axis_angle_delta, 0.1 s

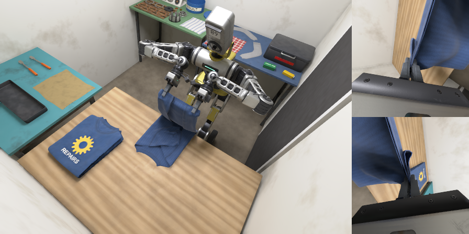R 473 -105 1051, 81 0 -59, 59 0 81, 4. L 473 93 1050, 81 0 -59, -59 0 -81, 5. Base. Camera 1092 308 1841, -53 -28 -80, -55 83 8

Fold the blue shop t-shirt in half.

right position: 1.2 0.0 -0.6; rotation: -0.06 1.00 0.00 3.6; gripper: 0.0
left position: 1.2 0.0 -0.6; rotation: -0.06 1.00 0.00 3.6; gripper: 0.7
